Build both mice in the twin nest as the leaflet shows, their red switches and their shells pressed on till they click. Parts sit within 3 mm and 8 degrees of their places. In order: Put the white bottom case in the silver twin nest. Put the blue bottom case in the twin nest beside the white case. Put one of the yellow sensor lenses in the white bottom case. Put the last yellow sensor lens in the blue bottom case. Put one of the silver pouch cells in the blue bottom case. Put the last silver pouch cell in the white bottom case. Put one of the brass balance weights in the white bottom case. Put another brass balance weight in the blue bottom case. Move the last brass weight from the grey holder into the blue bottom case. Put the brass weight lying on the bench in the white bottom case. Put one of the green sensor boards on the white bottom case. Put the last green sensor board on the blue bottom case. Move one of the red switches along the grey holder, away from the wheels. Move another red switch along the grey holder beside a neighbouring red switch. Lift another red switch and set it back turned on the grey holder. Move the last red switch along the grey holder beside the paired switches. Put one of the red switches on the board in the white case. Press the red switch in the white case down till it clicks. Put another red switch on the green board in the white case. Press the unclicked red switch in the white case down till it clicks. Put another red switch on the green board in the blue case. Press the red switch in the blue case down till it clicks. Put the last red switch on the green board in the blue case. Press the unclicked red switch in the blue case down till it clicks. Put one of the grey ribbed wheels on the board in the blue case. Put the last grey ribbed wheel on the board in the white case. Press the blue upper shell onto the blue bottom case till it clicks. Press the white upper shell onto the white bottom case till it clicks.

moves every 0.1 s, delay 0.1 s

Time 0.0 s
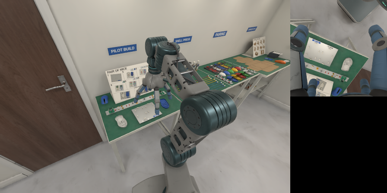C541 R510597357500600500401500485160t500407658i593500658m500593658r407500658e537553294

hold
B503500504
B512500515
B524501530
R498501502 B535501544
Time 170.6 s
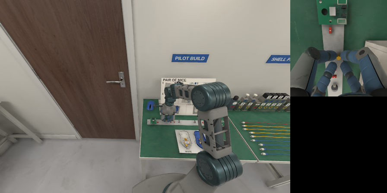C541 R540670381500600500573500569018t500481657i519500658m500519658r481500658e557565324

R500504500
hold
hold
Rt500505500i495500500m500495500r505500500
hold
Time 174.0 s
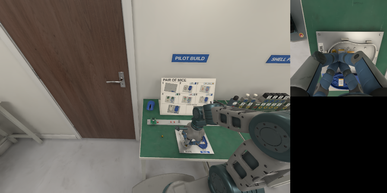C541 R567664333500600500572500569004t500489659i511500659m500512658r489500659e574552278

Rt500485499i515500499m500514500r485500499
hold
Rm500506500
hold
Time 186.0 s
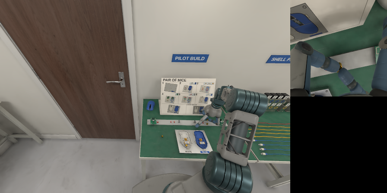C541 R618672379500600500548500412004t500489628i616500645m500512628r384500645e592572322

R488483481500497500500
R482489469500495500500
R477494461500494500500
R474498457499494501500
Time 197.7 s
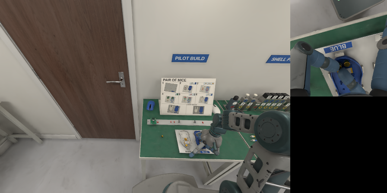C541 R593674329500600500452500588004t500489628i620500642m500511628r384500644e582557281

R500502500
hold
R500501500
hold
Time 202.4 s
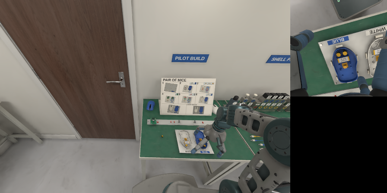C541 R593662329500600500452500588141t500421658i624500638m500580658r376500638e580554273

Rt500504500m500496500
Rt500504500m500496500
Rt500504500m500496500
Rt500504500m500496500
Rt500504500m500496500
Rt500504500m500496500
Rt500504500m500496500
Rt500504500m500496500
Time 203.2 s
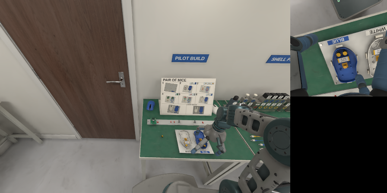C541 R593662329500600500452500588122t500431658i624500638m500571658r376500638e580554273

Rt500504500m500496500
Rt500504500m500496500
Rt500504500m500496500
Rt500505500m500496500
Rt500505500m500496500
Rt500505500m500496500
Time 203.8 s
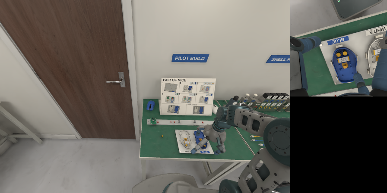C541 R593662329500600500452500588109t500438658i624500638m500565658r376500638e580554273

Rt500505500m500496500
Rt500505500m500496500
Rt500505500m500495500
Rt500505500m500495500
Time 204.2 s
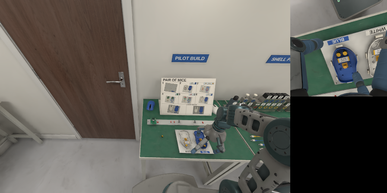C541 R593662329500600500452500588098t500444658i624500638m500561658r376500638e580554273

Rt500505500m500495500
Rt500505500m500495500
Rt500505500m500495500
Rt500505500m500495500
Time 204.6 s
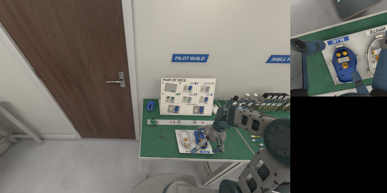C541 R593662329500600500452500588086t500450658i624500638m500555658r376500638e580554273

Rt500505500m500495500
Rt500506500m500495500
Rt500506500m500495500
Rt500506500m500495500
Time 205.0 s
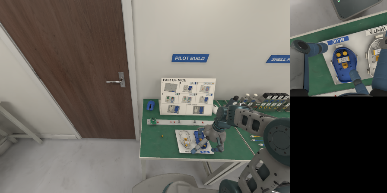C541 R593662329500600500452500588076t500456658i624500638m500550658r376500638e580554273

Rt500506500m500494500
Rt500506500m500494500
Rt500506500m500494500
Rt500506500m500494500
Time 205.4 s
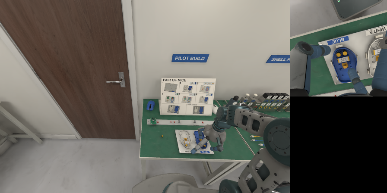C541 R593662329500600500452500588060t500464658i624500638m500543658r376500638e580554273

Rt500506500m500494500
Rt500506500m500494500
Rt500506500m500494500
Rt500506500m500494500
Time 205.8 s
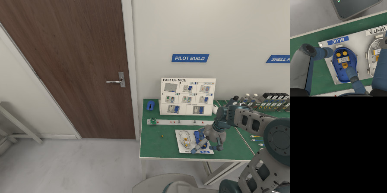C541 R593662329500600500452500588046t500472658i624500638m500536658r376500638e580554273

Rt500506500m500494500
Rt500506500m500494500
Rt500506500m500494500
Rt500506500m500494500
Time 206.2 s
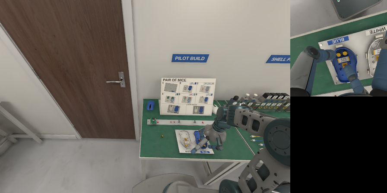C541 R593662329500600500452500588031t500479658i624500638m500529658r376500638e580554273

Rt500506500m500494500
Rt500506500m500494500
Rt500506500m500494500
Rt500506500m500494500
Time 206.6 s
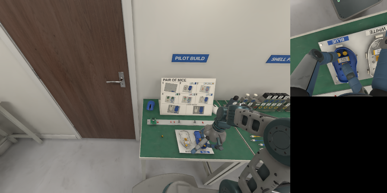C541 R593662329500600500452500588017t500487658i624500638m500522658r376500638e580554273

Rt500506500m500494500
Rt500505499m500494499
Rm500494499
R498499500500499500500m500494500
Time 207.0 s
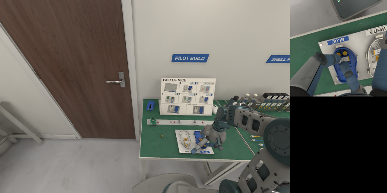C541 R593662329500600500452500588003t500494658i624500638m500515658r376500638e580554273

R489495503500494500500
R477491506500487500500m500495500
R462493511500479500500m500494500
R451496514500473500500m500497499
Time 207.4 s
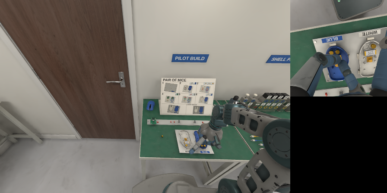C541 R586660331500600500441500581000t500494657i624500638m500511658r376500638e579553273

R446499516499469500500t500503499i498500502m500496498r502500502
R444500516500468500500i497500503r503500503
R444500516500468500500t500503499
R444500515500469500500t500502499e485504521
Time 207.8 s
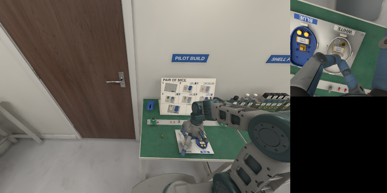C541 R563660338500600500411500546000t500494658i622500640m500510658r378500640e574553279

R444500515500469501500m500497498
R446501514500469501500
R452504514500473501500
R461507512500478500500
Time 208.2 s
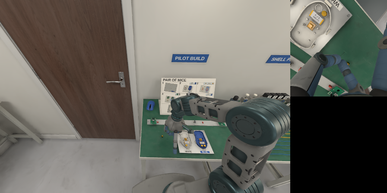C541 R540660344500600500400500502000t500494658i621500641m500510658r379500641e567555289

R474510507500485500500
R485513504500492501500m500497499
R493509502501497501500i501500499
Rr499500499
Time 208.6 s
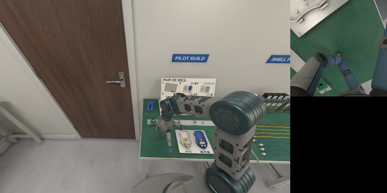C541 R530664347500600499402500482000t500494658i621500641m500510658r379500641e560557298

hold
hold
R499503503500503500500
R498507504500505500500
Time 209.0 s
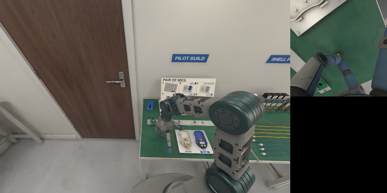C541 R529665347500600500402500483000t500494658i622500640m500510658r378500640e560557298

R498510504
R499510502
R500506500500501500500
hold
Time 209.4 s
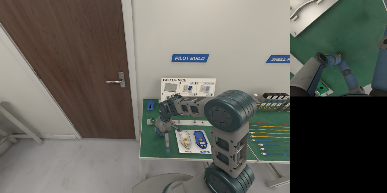C541 R529669349500600500401500486000t500494658i622500640m500510658r378500640e558558301

hold
R500502500
R500505500
R500505500
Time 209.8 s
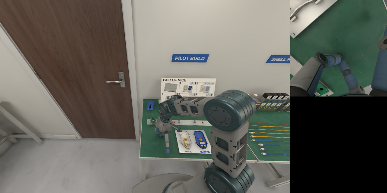C541 R529669349500600500401500487000t500494658i622500640m500510658r378500640e558558301

R500505500
hold
hold
hold
R500501503
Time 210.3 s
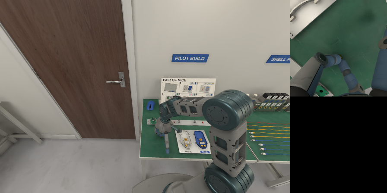C541 R529671349500600500401500487000t500495657i622500640m500510658r378500640e557559302

R499501505
R499501506
R499500506
R499499506
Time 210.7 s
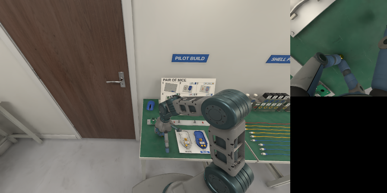C541 R528671350500600500401500487000t500494657i622500640m500510658r378500640e557559303

R499497504
R500492502t500497500m500500499
R500488500t500491500i502500498m500505499r498500498
R500486499t500487500m500509499
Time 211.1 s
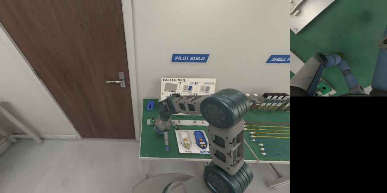C541 R528669352500600500401500487000t500494658i622500640m500510658r378500640e557559304

R500487498t500489500i502500498m500509500r498500498
R500492499
hold
hold
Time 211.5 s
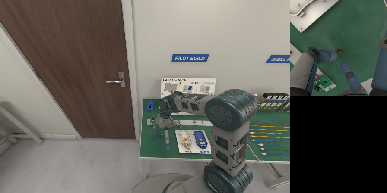C541 R528664352500600500401500487019t500481657i624500639m500519657r376500638e559558301

R500500500
hold
Rt500489504m500511504
Rt500466507m500534507
Rt500444504m500558504
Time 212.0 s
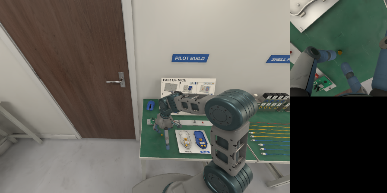C541 R528664352500600500401500487025t500478658i624500638m500522658r376500638e559558301

Rt500441496m500561496
Rt500459493m500544493
hold
hold
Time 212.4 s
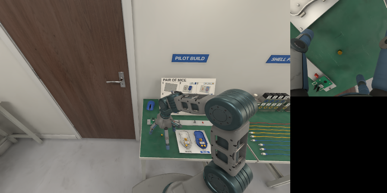C541 R528664352500600500401500487153t500413660i624500638m500584661r376500638e559558301

Rt500499499
Rt500506499m500495499
Rt500512500m500489500
Rt500512500
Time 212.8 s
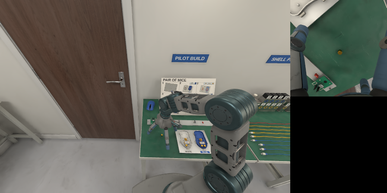C541 R528664352500600500401500487160t500408658i624500638m500592658r376500638e559558301

Rt500511500m500490500
Rt500511499m500490499
Rt500511499m500490499
Rt500512500m500490499
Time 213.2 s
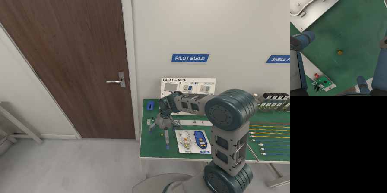C541 R528664352500600500401500487135t500424658i624500638m500578658r376500638e559558301

Rt500513501m500489500
Rt500513500m500488500
Rt500512500m500488500
Rt500512500m500488500
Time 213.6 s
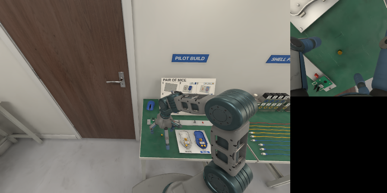C541 R528664352500600500401500487106t500440658i624500638m500565658r376500638e559558301

Rt500512497m500488500
Rt500512487m500488500
Rt500511480m500488493
Rt500512475m500488484
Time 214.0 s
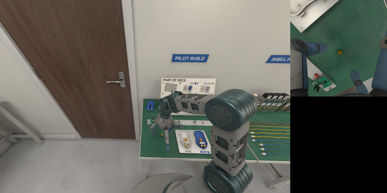C541 R528664352500600500401500487076t500456653i624500638m500551658r376500638e559558301

Rt500511482m500488475
Rt500511490m500488476
Rt500509497m500489484
Rt500513499m500489492
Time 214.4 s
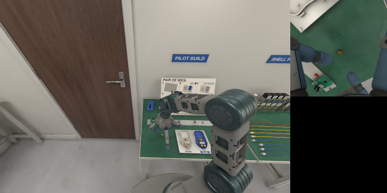C541 R528664352500600500401500487045t500471628i624500638m500535635r376500638e559558301

Rm500491497
Rt500505500m500487499
Rt500500499m500498499
Rt500502499i497500502m500498498r503500502
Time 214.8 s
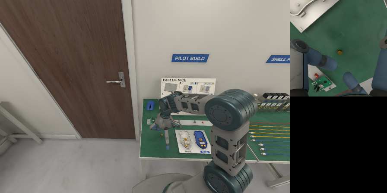C541 R528664352500600500401500487021t500483627i624500638m500523627r376500638e559558301

Rt500501500i500500499m500499500r500500499
Rt500501499i499500501m500496499r502500501
Ri496500504r504500504
Rt500500501i501500499m500496501r498500499
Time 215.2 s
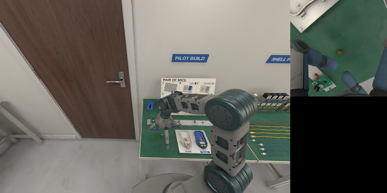C541 R528664352500600500401500487017t500484627i623500639m500520627r378500639e559558301

Rt500500501i501500499m500500501r498500499
Rt500502500i499500500m500499499r503500502
Rt500501500i501500499m500499500r499500499
Rt500501499i497500502m500497499r502500501
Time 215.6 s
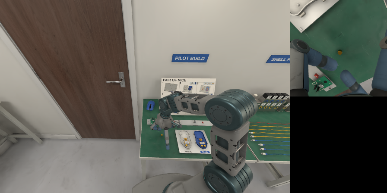C541 R528664352500600500401500487014t500484627i622500640m500517627r378500640e559558301

Rt500500501i502500498m500500501r497500497
Rt500499501i502500498m500499501
Rm500500501r497500498
hold
R500500500500501500500
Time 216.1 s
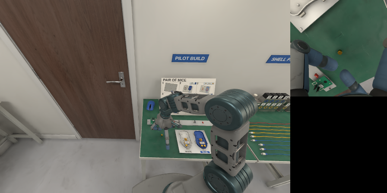C541 R528664352500600500401500487012t500484628i623500639m500516627r377500638e559558301

R500499500500509500500
R500498499500520500500
R500498499500531500500e501503496
R500499499500539500500
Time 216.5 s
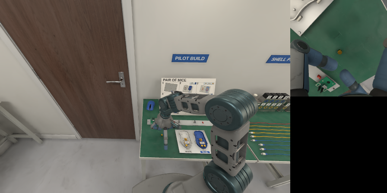C541 R528664351500600500400500502013t500484628i623500638m500516627r376500638e559557301

R501500498500544500500
R500502499500545501500
R500506498500543501500
R500509498500538500500
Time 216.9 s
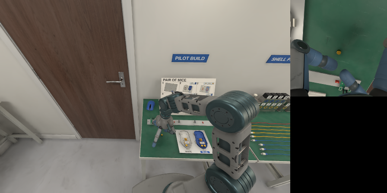C541 R528664351500600500420500560013t500484628i623500638m500516627r376500638e559558300

R500513499500527500500
R500514500500515500500
R500510500500506500500
hold
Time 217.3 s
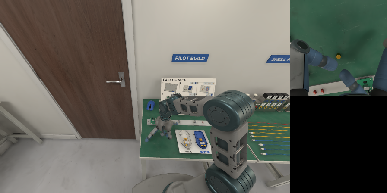C541 R528669350500600500451500587013t500484628i623500638m500516627r376500638e558559302

hold
hold
R500509500
R500518500
